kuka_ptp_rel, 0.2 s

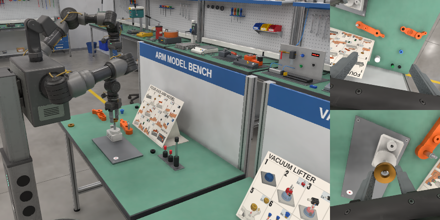R joints 100 -7 -114 94 -65 8 -109, 454 28 147, 0 0 -100, 86 50 0, 43. L joints 134 15 -135 71 -78 49 133, 597 267 449, 0 0 -100, 0 100 0, 110. Torso joints 789. Base. Camera -312 -1655 907, 52 77 -36, 83 -56 0

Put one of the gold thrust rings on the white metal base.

R: PTP_REL {A1 -1.44, A2 -0.24, A3 -0.98, A4 -0.74, A5 0.67, A6 -1.17, A7 -0.49}
R: GRIP(33.2)
L: PTP_REL {A1 0.04, A2 0.00, A3 0.06, A4 0.08, A5 -0.02, A6 -0.04, A7 0.08}
